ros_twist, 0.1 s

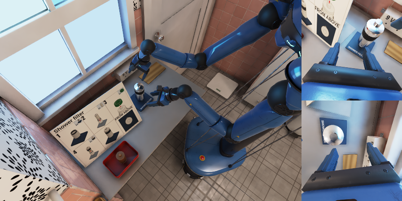R 671 -35 212, 30 5 -95, 93 -22 28, 79. L 556 82 159, 76 -3 -65, -4 -100 0, 64. Base. Camera 436 603 1034, 12 -50 -86, -97 -23 0

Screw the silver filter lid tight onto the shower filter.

right_twist: {linear: {x: 0.040, y: -0.103, z: 0.031}, angular: {x: 0.09, y: -0.63, z: -0.04}}
right_gripper: {position: 0.079}
left_twist: {linear: {x: 0.003, y: 0.002, z: 0.003}, angular: {x: 0.02, y: 0.01, z: -0.04}}
left_gripper: {position: 0.064}
cmd_vel: {linear: {x: 0.000, y: 0.000}, angular: {z: 0.00}}
